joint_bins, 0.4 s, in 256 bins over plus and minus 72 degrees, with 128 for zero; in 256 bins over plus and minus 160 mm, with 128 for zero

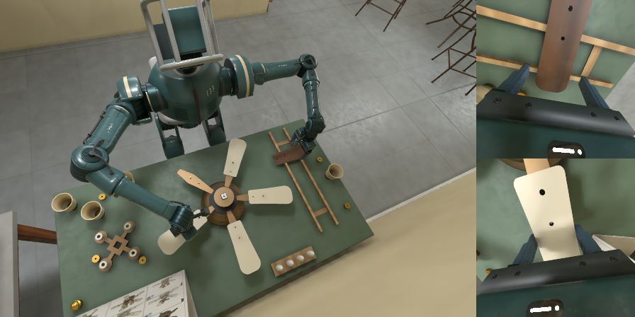R joints 112 28 -125 83 -70 72 -63, 533 -186 109, 2 -7 -100, 94 33 -1, 70. L joints 41 91 -50 113 88 -82 112, 349 445 71, 0 0 -100, -100 -1 0, 96. Torso joints 326. Base. Camera 681 -127 1024, -36 25 -90, 37 92 11

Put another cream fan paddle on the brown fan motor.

125 127 127 127 126 126 128 140 128 128 128 128 128 128 128 222 128 128 128 128
